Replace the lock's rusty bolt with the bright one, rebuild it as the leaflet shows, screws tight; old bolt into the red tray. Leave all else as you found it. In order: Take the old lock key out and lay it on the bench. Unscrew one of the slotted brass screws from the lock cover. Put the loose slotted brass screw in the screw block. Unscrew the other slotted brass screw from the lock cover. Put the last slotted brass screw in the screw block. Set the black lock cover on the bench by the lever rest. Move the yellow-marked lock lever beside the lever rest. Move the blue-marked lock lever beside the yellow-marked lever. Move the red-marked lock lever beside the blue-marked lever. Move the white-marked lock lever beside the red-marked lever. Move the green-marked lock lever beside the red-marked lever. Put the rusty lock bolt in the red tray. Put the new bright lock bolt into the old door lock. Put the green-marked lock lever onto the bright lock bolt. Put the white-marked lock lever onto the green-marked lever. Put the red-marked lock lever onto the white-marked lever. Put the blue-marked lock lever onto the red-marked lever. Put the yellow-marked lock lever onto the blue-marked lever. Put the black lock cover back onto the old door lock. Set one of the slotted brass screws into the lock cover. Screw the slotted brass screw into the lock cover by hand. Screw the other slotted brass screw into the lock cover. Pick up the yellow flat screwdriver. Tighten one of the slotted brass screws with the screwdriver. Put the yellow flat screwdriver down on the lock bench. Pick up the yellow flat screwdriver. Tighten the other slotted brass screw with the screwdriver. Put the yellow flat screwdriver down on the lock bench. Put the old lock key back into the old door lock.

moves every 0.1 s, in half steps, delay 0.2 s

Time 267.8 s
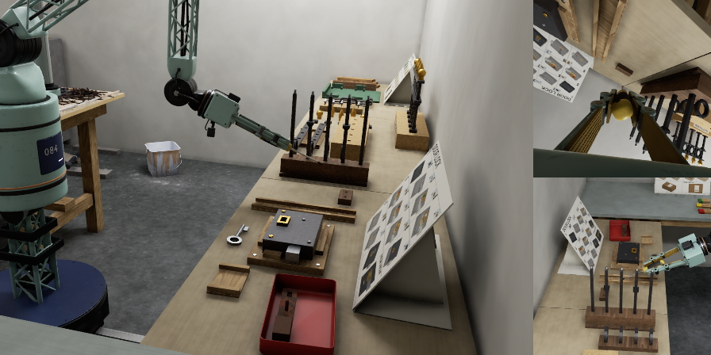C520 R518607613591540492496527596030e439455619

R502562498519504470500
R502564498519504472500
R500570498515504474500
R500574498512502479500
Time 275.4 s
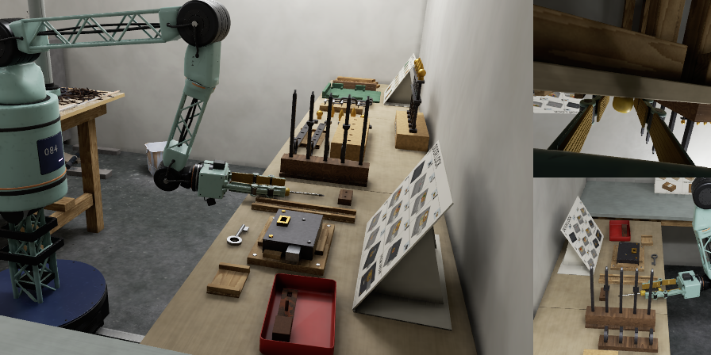C520 R517641609600508498502500600060e461521604

hold
R500502500500500500460
R500500500500500500460
R500500500500500500460
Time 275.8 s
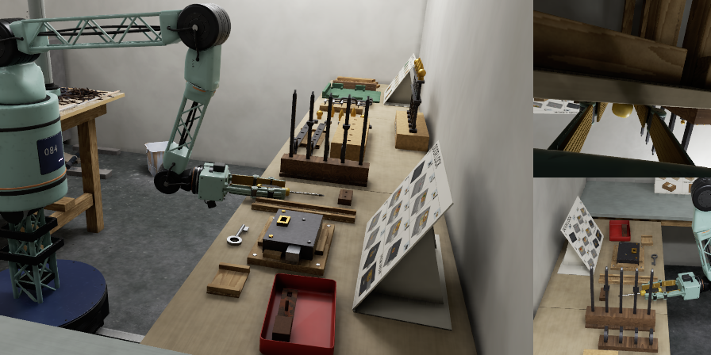C520 R517642609600507498502500600060e461522604

hold
R500500500500500500460
R500500500500500500466
hold
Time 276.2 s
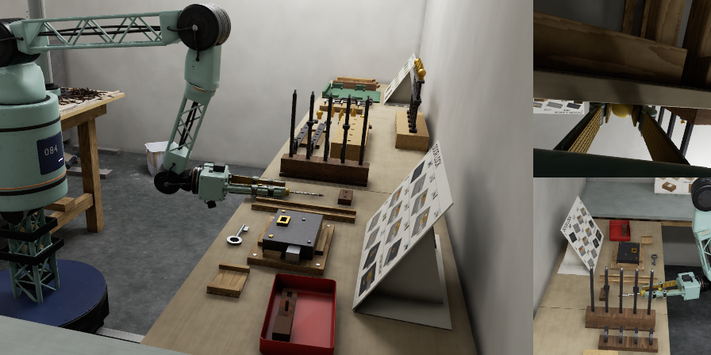C520 R517642609600507498502500600031e461522604

R500490500
R500474500
R500448500498500502500
R500420500496500504500
R500408500495500511500
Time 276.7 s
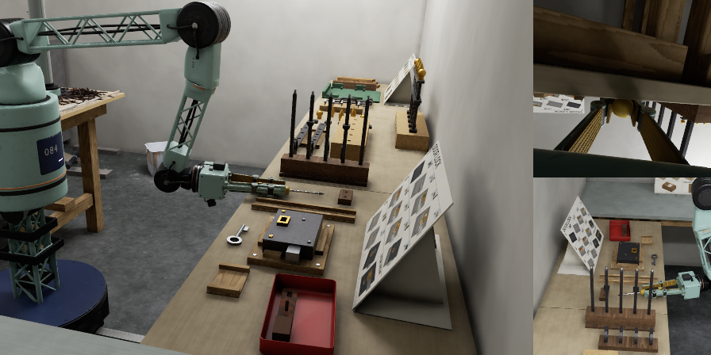C520 R517640609600507498502500600031e460520604

R502414500494498515500
R502422500492498517500
R502426500490498519500
R500432502488498521500
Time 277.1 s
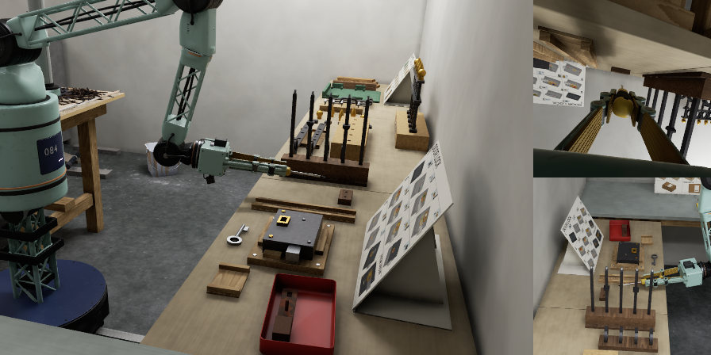C520 R517623609599514498502504600031e455495606

R500434500486498522500
R500434498486498524500
R500434496486498524500
R498434496486498524500
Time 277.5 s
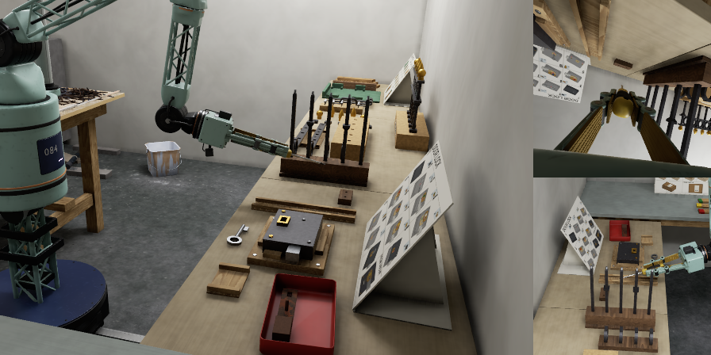C520 R517608610596527497499513599031e444467610

R499436488485498526500
R499440468481496530500
R497446450477494535500
R496464428476494537500
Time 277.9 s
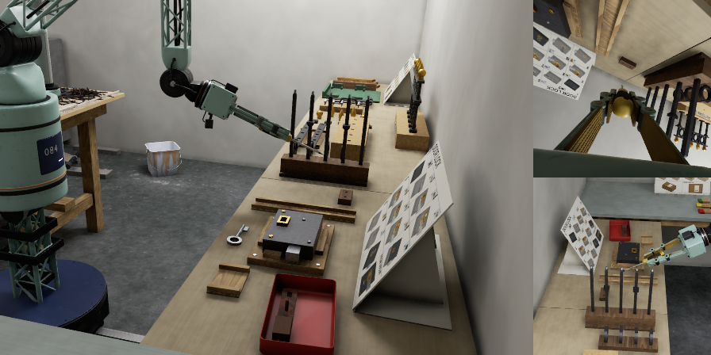C520 R517594608590542495494523597031e428441615

R494482406476496539500
R495496394476496541500
R493500392478496541500
R495500392478498541500
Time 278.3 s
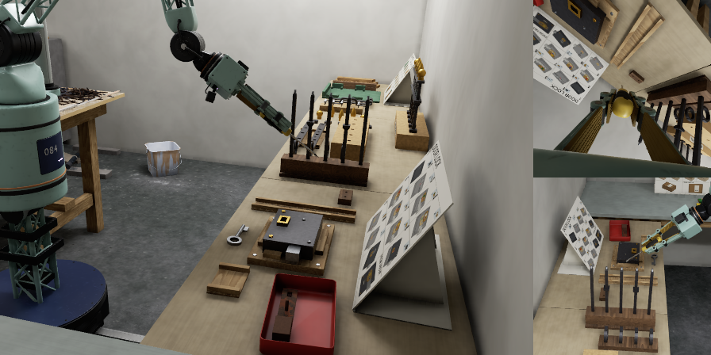C520 R516586593577563491482536592031e410423614

R495504392480498540500
R495504392484496540500
R496504390490496539500
R497502380494496539500
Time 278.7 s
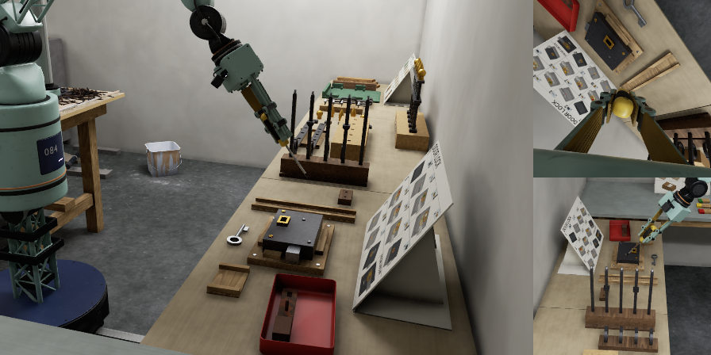C520 R515586570556581483466541585031e405420608

R493502376498494538500
R496508384502494536500
R494506386504494536500
R494508390509492531500
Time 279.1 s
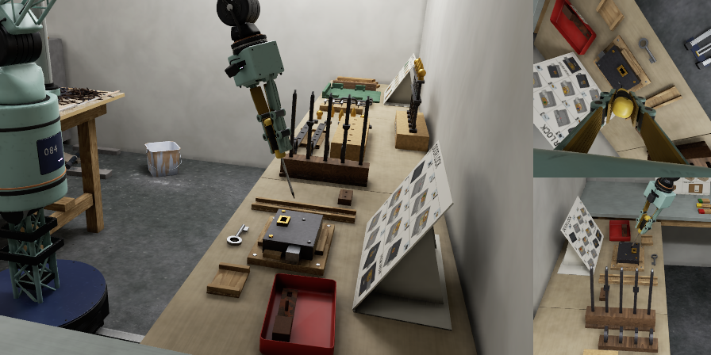C520 R514586546530594483451531581031e409428597

R497510398513490527500
R497514414514490521500
R499520434513492513500
R500524458509494507500
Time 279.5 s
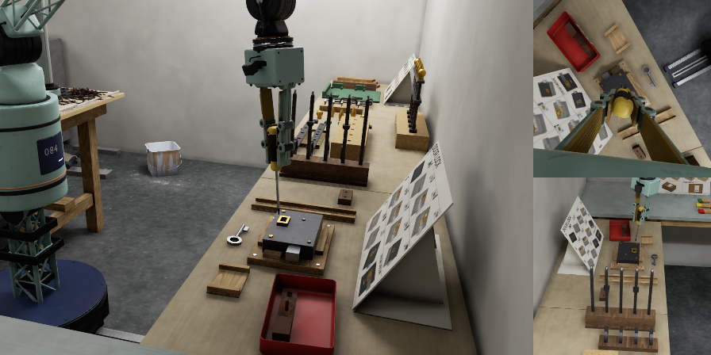C520 R512586523507599492440510579031e417445581

R500526482
R502524498
R500514502
hold
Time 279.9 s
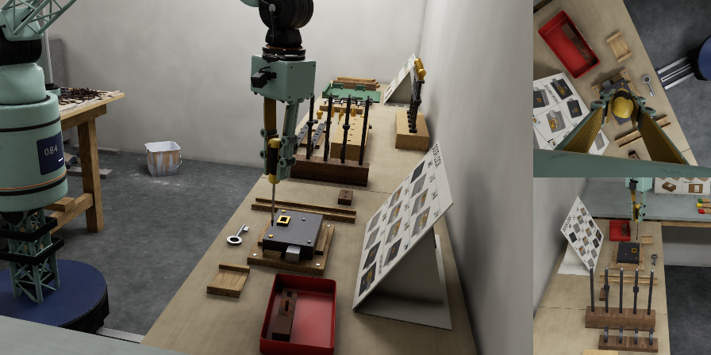C520 R512590512499600501436499577031e421458570

hold
hold
hold
hold
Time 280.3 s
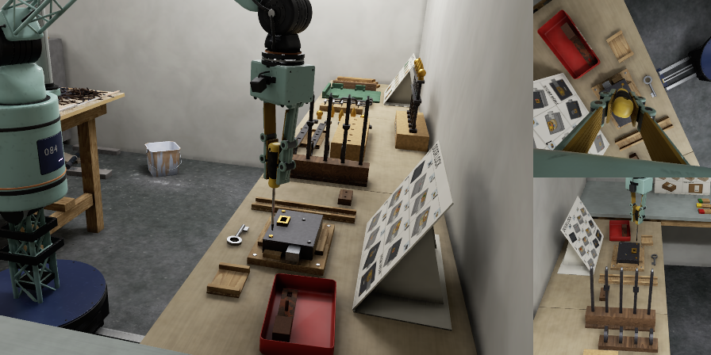C520 R512592513500600500436500577031e422458571

R498500498
hold
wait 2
R500506502500498500500
R500512502500496500500
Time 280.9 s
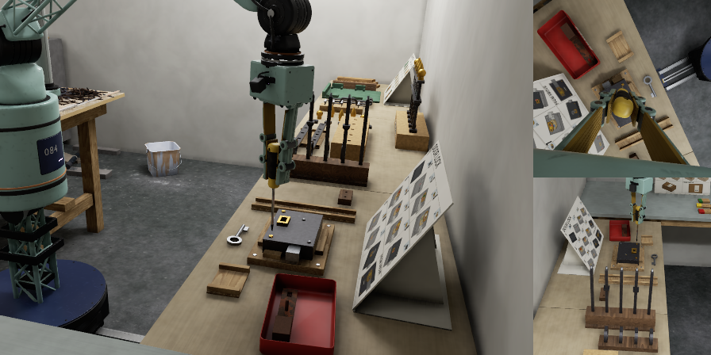C520 R512592512500600500436500577031e422458571

R498516502
R498514502500498500500
R498512502
R500510500
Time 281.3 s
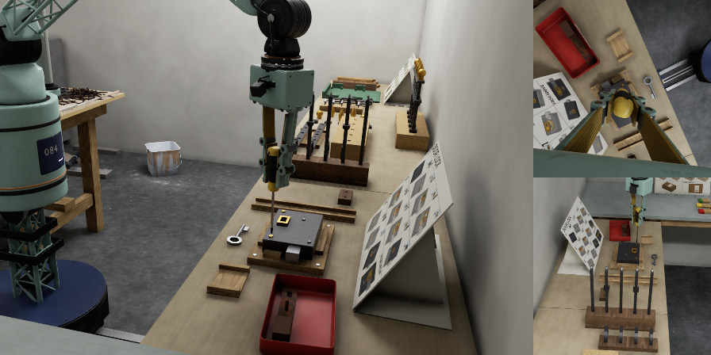C520 R511595513500600500435500576031e422459570

R500506500
R500508500
hold
hold
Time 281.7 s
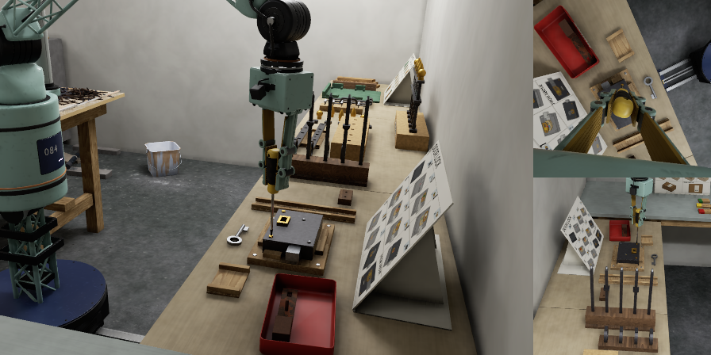C520 R511596513500600500434500575031e422459570

R500502500
R500496500
R500494500
hold
R500502498
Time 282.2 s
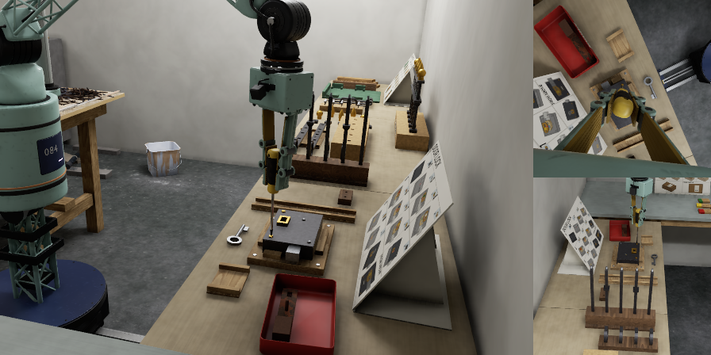C520 R512596513500600500434500575030e422459570

R498506500
R500508500
R500506500
R500504500
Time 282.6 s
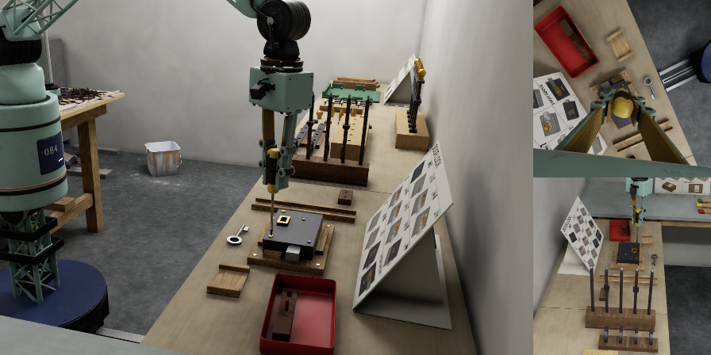C520 R511596513500600500434500575030e422459570

R500504500
hold
hold
R500506500500512500500
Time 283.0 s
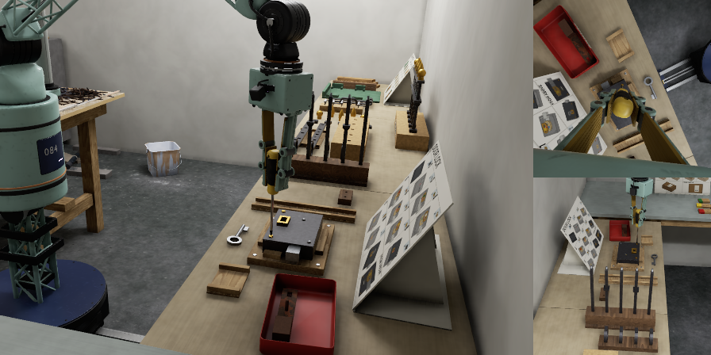C520 R511596513500600500434500575030e422459570

R500506500500526500500
R500508500500534500500
R500508500500534500500
R500508498500534500500
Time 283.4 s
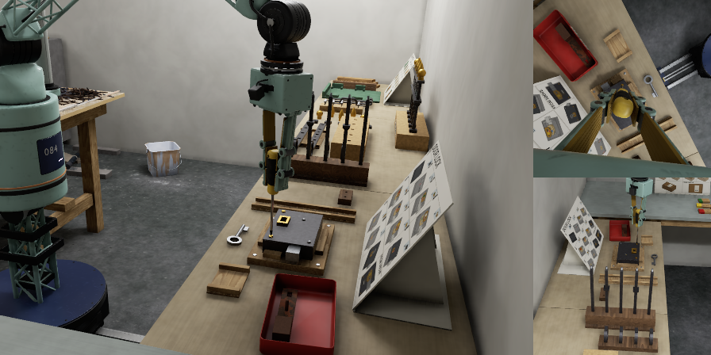C520 R511596513500600500441500581030e423460570

R500508498502534500500
R500508498502534500500
R500506500500536500500
R500506500500536500500
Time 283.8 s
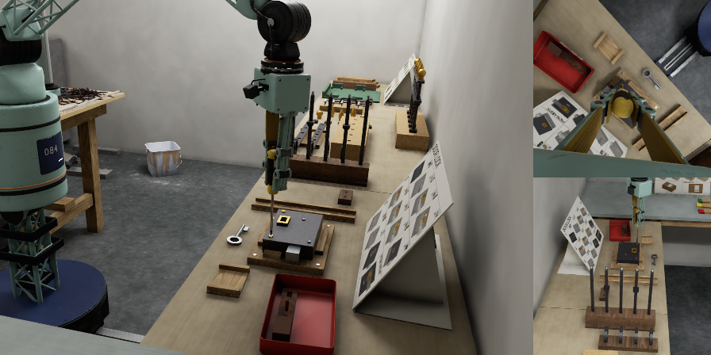C520 R512596512500600500463500593030e423460570

R500506500500534500500
R500506498500536500500
R500506500500536500500
R500506498500534500500
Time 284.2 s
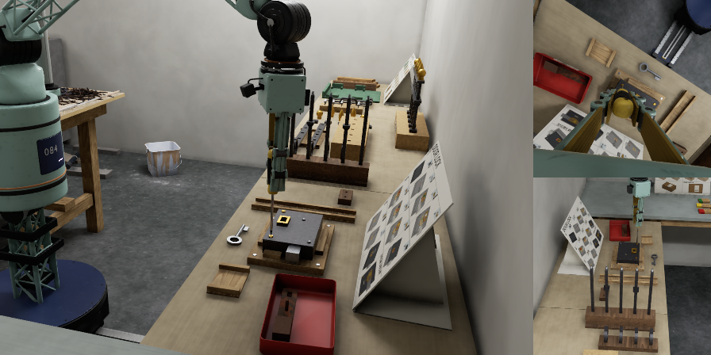C520 R512596512500600500487500599030e423460570

R500506500500534500500
R500506498500536500500
R500506500500536500500
R500506500502528500500
